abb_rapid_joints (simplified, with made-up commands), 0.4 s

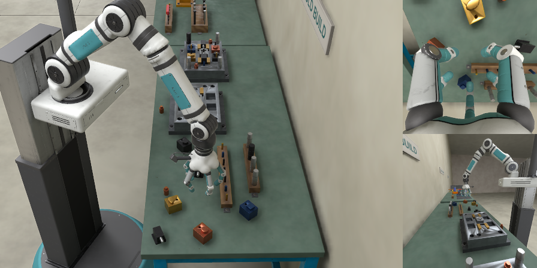R joints 3 40 105 1 35 -66, 580 -26 994, 0 1 -100, 47 88 1, 76, tips 0 -46 147, 44 -14 147, 27 38 146, -27 37 147, -44 -14 146. Torso joints 846. Base. Camera 1019 -1078 2164, -30 71 -64, 92 40 1
MoveAbsJ [3.2,40.3,105.1,0.9,34.6,-65.7], v10, fine, tool0;
g_MoveTo 76.4;
Set_thumb [0.0,-46.5,146.7];
Set_index [44.3,-14.3,146.9];
Set_middle [26.8,37.7,146.4];
Set_ring [-26.8,37.3,146.8];
Set_little [-44.2,-14.4,146.4];
Set_torso [846.2];
Set_base [0.0,0.0,0.0];

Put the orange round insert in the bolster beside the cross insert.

MoveAbsJ [11.8,47.2,93.6,0.4,39.0,-78.6], v300, fine, tool0;
g_MoveTo 76.7;
Set_thumb [0.0,-46.1,147.0];
Set_index [44.5,-14.2,147.1];
Set_middle [27.1,37.9,146.5];
Set_ring [-27.1,37.5,146.9];
Set_little [-44.3,-14.5,146.3];
Set_base [-0.1,-0.2,0.0];
